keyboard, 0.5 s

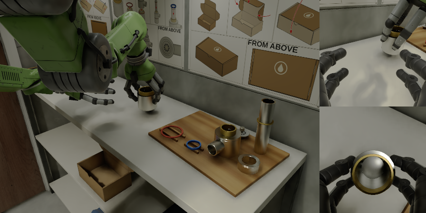R -55 359 800, 12 93 34, 94 0 -35, 50, tips 19 -33 146, 18 34 146, -18 34 146, -18 -33 146. L -185 354 839, 95 24 18, 19 0 -98, 83, tips 18 50 147, 18 -49 147, -18 -49 147, -18 49 147. Base. Camera 426, -1 45 89, 100 3 0

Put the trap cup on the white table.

R> d1 f15 x15
